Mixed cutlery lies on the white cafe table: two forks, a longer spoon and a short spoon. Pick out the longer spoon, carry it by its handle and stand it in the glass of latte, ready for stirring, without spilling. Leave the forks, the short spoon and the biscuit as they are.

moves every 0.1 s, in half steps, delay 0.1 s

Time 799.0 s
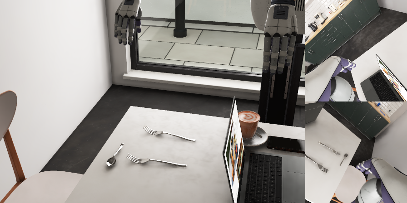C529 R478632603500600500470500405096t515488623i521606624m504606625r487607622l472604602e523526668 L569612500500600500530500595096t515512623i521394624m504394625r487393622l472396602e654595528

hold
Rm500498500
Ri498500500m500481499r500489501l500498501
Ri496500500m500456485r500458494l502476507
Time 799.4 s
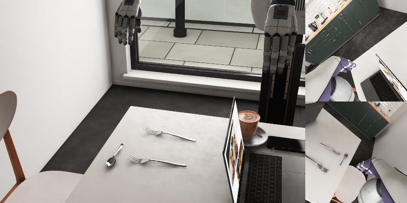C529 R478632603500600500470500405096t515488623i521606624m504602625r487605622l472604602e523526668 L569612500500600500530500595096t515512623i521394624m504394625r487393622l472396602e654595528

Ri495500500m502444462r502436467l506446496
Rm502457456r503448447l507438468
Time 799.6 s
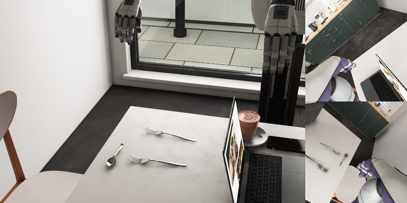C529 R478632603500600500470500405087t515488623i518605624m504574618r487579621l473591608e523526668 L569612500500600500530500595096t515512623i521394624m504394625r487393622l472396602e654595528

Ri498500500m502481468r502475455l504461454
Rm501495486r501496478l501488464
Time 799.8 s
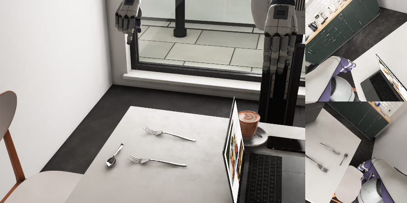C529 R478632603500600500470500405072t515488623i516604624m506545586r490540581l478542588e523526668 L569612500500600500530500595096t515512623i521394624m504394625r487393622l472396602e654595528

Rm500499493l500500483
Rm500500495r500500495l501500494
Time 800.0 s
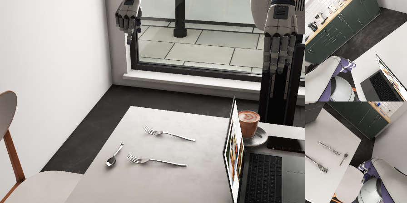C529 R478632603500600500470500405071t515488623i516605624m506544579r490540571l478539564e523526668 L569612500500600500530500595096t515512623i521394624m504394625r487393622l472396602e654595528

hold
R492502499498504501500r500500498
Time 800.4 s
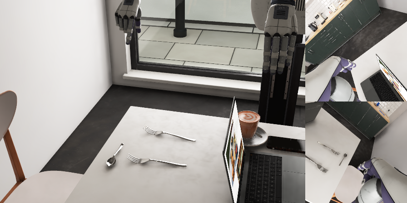C529 R477632603499600499468499405072t515488623i516605624m506544574r490540567l479539560e523526668 L569612500500600500530500595096t515512623i521394624m504394625r487393622l472396602e654595528

R457512493488518504500
R447516493485524504500
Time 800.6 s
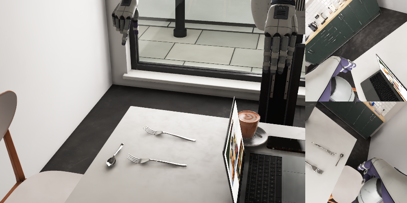C529 R473633602498600496463495407072t515488623i516605624m506544574r490540566l479539560e521529670 L569612500500600500530500595096t515512623i521394624m504394625r487393622l472396602e654595528

R440522491484528505500
R431528490482534506500
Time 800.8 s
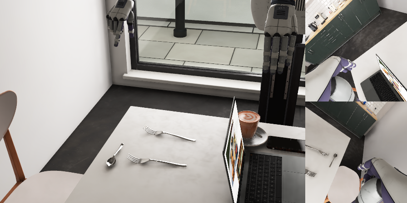C529 R467635601496599490455490411072t515488623i516605624m506544574r490540566l479539560e517533673 L569612500500600500530500595096t515512623i521394624m504394625r487393622l472396602e654595528

R427536488482538503500
R429544486483542501500
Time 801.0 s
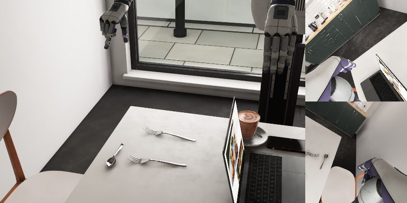C529 R460638600493599485445483418072t515488623i516605624m506544574r490540566l479539560e513539678 L569612500500600500530500595096t515512623i521394624m504394625r487393622l472396602e654595528

R432554484484544499500
R439564476486546498500
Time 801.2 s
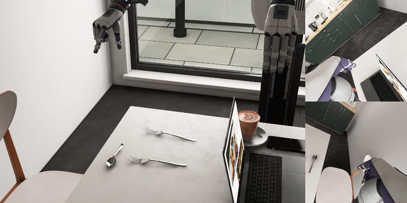C529 R453643599491598480433479429072t515488623i516605624m506544574r490541566l479539560e507548681 L569612500500600500530500595096t515512623i521394624m504394625r487393622l472396602e654595528

R448570472489546496500e444614503
R462576464494544492500e447618490
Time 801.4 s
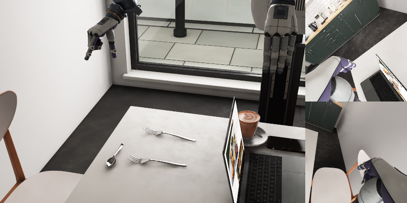C529 R446649596488597477422477442072t515488623i516605624m506544574r490541566l479539560e501558682 L569612500500600500530500595096t515512623i521394624m504394625r487393622l472396602e654595528

R476578455497542490500e450618475
R490576445500540490500e454612457
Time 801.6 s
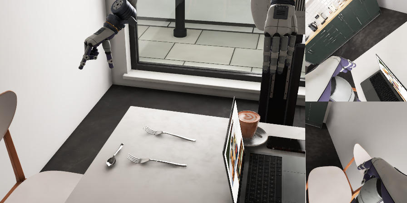C529 R443657592489597477413479455072t515488623i516605624m506544574r490541566l479539560e496570682 L569612500500600500530500595096t515512623i521394624m504394625r487393622l472396602e654595528

R504572436503538488500e459606440
R519566430506532488500e466596430
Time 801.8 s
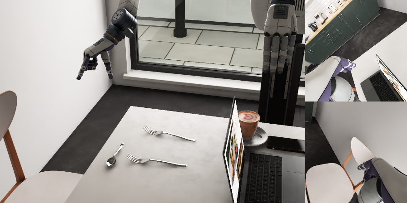C529 R442667585490597479406484470072t515488623i516605624m506544574r490541566l479539560e489587674 L569612500500600500530500595096t515512623i521394624m504394625r487393622l472396602e654595528

R531556426509528488500e474588424
R540544427511524489500e481578419
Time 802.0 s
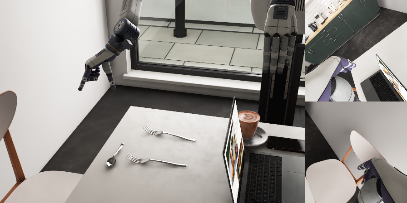C529 R445672579492598482403488477072t515488623i516605624m506544574r490541566l479539560e487592671 L569613500500600500530500595096t515512623i521394624m504394625r487393622l472396602e654595528

R547534426511522489500e487562414
R549522429511518491500e492548410
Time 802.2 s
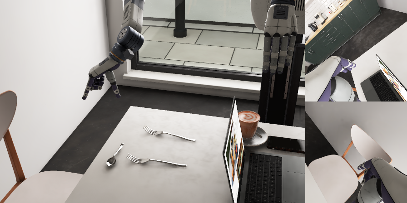C529 R449676572495599486401493485072t515488623i516605624m506544574r490541566l479539560e485600663 L569612500500600500530500595096t515512623i521394624m504394625r487393622l472396602e654595528

R550512434512514493500
R547504443514510495500
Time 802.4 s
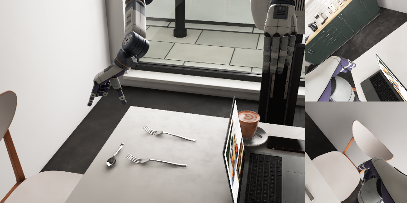C529 R454678565497600491400496491072t515488623i516605624m506544574r490541566l479539560e484605654 L569613500500600500530500595096t515512623i521394624m504394625r487393622l472396602e654595528

R543498451512508496500
R537494459509506498500e504514446
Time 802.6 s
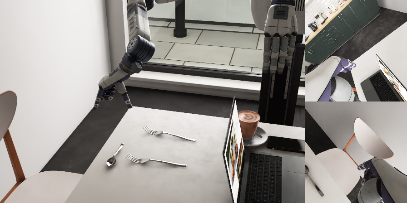C529 R459678559499600495400499495072t515488623i516605624m506544574r490541566l479539560e484609646 L569613499500600500530500595096t515512623i521394624m504394625r487393622l472396602e654595528

R530496470506504498500e504508456
R520496480504502499500e502502470
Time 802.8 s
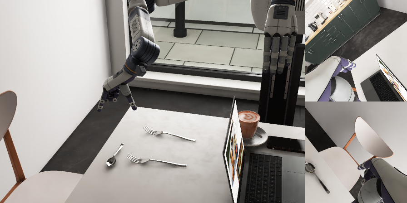C529 R463678555499600498400499496072t515488623i516605624m506544574r490541566l479539560e485611640 L569612500500600500530500595096t515512623i521394624m504394625r487393622l472396602e654595528

R510498490
R505498496
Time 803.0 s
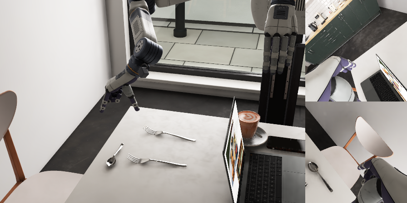C529 R465677554500600500400500497072t515488623i516605624m506544574r490541566l479539560e485611637 L569613500500600500530500595096t515512623i521394624m504394625r487393622l472396602e654595528

hold
R500500500
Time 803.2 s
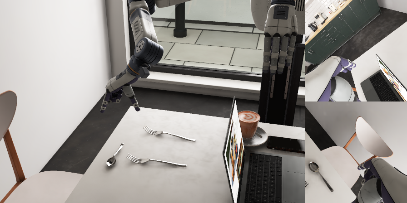C529 R465677553500600500400500497072t515488623i516605624m506544574r490541566l479539560e485611636 L569612500500600500530500595096t515512623i521394624m504394625r487393622l472396602e654595528

hold
Rt500502501i500498501
R497510490502506499500t500512501i499489501
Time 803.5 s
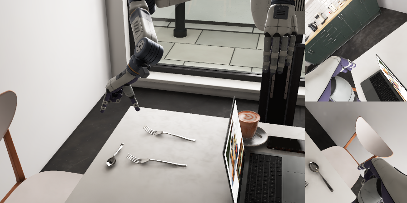C529 R465677553500600500400500497072t515488623i516605624m506544574r490541566l479539560e485611636 L569612500500600500530500595096t515512623i521394624m504394625r487393622l472396602e654595528

R493526475502514499500i499489501
R491548459500526500500t500513501i500487499
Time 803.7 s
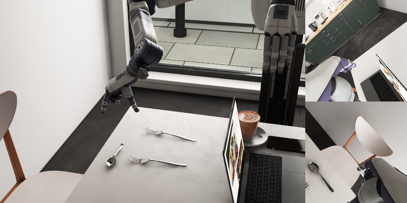C529 R464678552500600500400500500063t515493624i515598625m506544574r490541566l479539560e485611635 L569612500500600500530500595096t515512623i521394624m504394625r487393622l472396602e654595528

R488568451501534502500i500487490
R490576455501534502500t500503498i501486484
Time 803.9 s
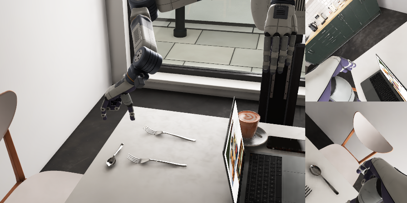C529 R463684548500600500401500510050t515502625i515591624m506544574r490541566l479539560e487614629 L569612500500600500530500595096t515512623i521394624m504394625r487393622l472396602e654595528

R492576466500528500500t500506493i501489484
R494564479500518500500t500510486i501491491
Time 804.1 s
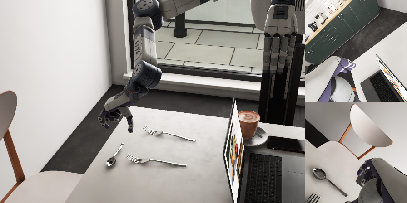C529 R462692543500600501402500522043t515504624i516580613m506544574r490541566l479539560e491619620 L569613499500600500530500595096t515512623i521394624m504394625r487393622l472396602e654595528

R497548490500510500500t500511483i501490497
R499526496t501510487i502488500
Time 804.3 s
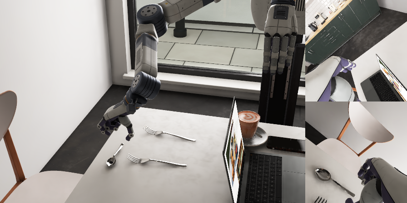C529 R462698541501600501404500527033t516511616i516575608m506544574r490541566l479539560e494623614 L569612500500600500530500595096t515512623i521394624m504394625r487393622l472396602e654595528

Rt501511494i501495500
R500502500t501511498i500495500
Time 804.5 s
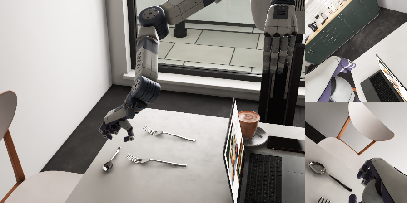C529 R462700541501600501404500528023t516517607i517568608m506544574r490541566l479539560e496625612 L569612500500600500530500595096t515512623i521394624m504394625r487393622l472396602e654595528

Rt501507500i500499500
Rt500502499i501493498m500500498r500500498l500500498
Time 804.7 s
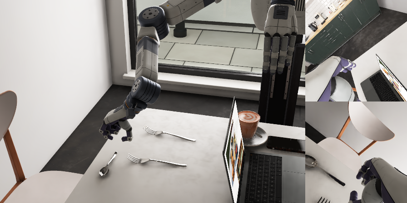C529 R462701541501600501404500528016t517524607i517566608m506544574r490541566l479539560e496625612 L569612500500600500530500595096t515512623i521394624m504394625r487393622l472396602e654595528

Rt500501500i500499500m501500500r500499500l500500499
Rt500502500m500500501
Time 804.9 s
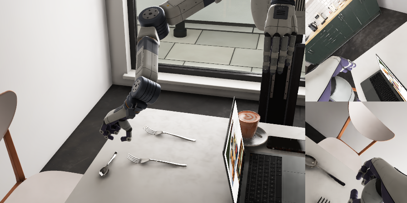C529 R462701541500600501404500528013t517525606i518563607m506544573r490540565l479539559e496625612 L569612500500600500530500595096t515512623i521394624m504394625r487393622l472396602e654595528

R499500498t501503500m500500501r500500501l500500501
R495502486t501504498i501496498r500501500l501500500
